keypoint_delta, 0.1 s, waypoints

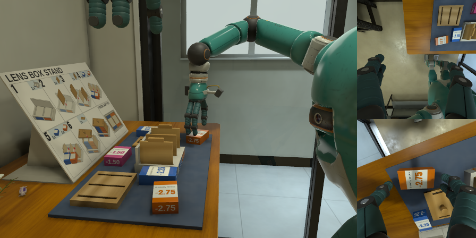R 63 261 899, 0 100 -1, -42 -1 -91, 100, tips 0 -59 145, 12 57 147, -12 58 147. L -47 -31 341, 0 100 0, 21 0 98, 126, tips 0 75 145, 12 -74 147, -12 -74 147. Base. Camera 1070, 0 25 97, 100 1 0

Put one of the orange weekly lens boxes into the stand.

R499525499496500490507502514t500508500i500494500m500495500 L500500500 B500500500
